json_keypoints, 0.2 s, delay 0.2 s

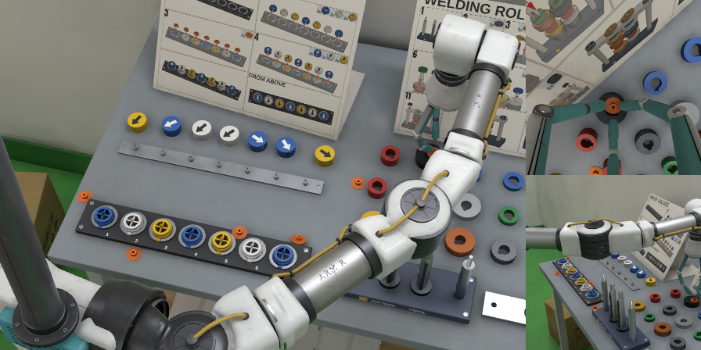R 729 -365 53, -1 -1 -100, -89 -46 2, 24, tips 0 -19 199, 15 9 199, -16 9 199. Base. Camera -313 -524 1468, 49 26 -83, 41 -91 -4
{"arm": {"points": [731.0, -363.9, 172.6, 748.8, -354.7, 52.3, 709.8, -374.7, 53.0], "thumb": [0.0, -18.6, 198.9], "index": [15.3, 9.0, 199.1], "middle": [-16.1, 9.1, 198.7]}, "base": [0.0, 0.0, 0.000]}

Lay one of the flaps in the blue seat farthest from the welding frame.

{"arm": {"points": [730.2, -363.8, 146.4, 749.4, -355.0, 26.0, 707.3, -373.9, 26.8], "thumb": [0.0, -19.6, 199.9], "index": [16.3, 10.0, 199.2], "middle": [-17.1, 10.1, 199.7]}, "base": [-0.1, 0.1, 0.000]}
